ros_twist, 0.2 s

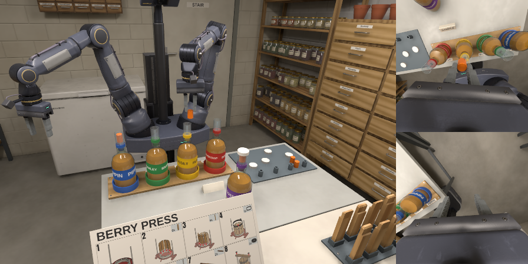R 280 -542 1032, 0 0 -100, -49 -87 0, 60. L 361 34 1093, 0 0 -100, -27 -96 0, 23. Base. Camera 1269 -271 1447, -84 32 -43, 34 94 2

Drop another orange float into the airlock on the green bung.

right_twist: {linear: {x: 0.000, y: 0.000, z: 0.000}, angular: {x: 0.00, y: 0.00, z: 0.00}}
right_gripper: {position: 0.060}
left_twist: {linear: {x: -0.036, y: -0.239, z: -0.002}, angular: {x: -0.01, y: 0.01, z: -0.22}}
left_gripper: {position: 0.020}
cmd_vel: {linear: {x: 0.000, y: 0.000}, angular: {z: 0.00}}
